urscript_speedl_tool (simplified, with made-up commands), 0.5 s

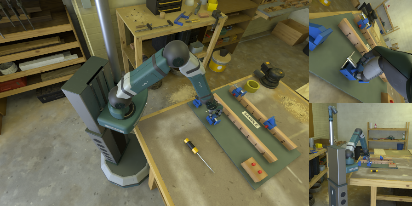R 431 843 515, 9 97 -22, 92 0 38, 21, tips 15 28 124, 21 64 125, 4 64 125. Base. Camera 915, 4 81 58, 100 -5 0

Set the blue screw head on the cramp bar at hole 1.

speedl(in_tool([-0.001, 0.000, 0.001, 0.06, 0.22, 0.29]), a=5)
rq_move(238)
set_thumb([0.000, 0.000, 0.000])
set_index([0.000, 0.000, 0.000])
set_middle([0.000, -0.002, -0.001])
set_base([0.000, 0.000, 0.000])
